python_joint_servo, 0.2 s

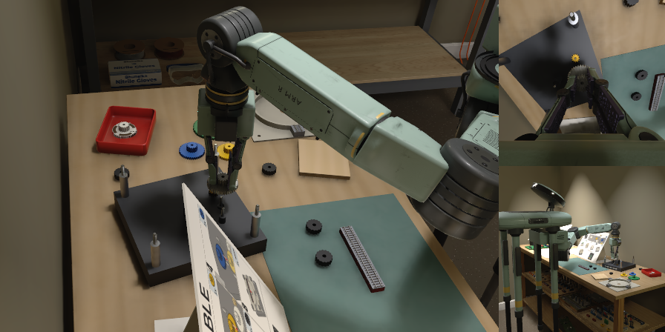R joints -50 105 76 102 72 101 47, 699 -28 107, -1 0 -100, -98 22 1, 17. Torso joints 578. Base. Camera 880 662 703, -24 -74 -63, -96 25 7
arm.servo_j([-0.877, 1.829, 1.320, 1.786, 1.255, 1.754, 0.820])
arm.gripper.move(0.017)
torso.move(0.578)
base.move(0.000, 0.000, 0.000)

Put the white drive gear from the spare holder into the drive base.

arm.servo_j([-0.883, 1.806, 1.347, 1.811, 1.287, 1.726, 0.813])
arm.gripper.move(0.000)
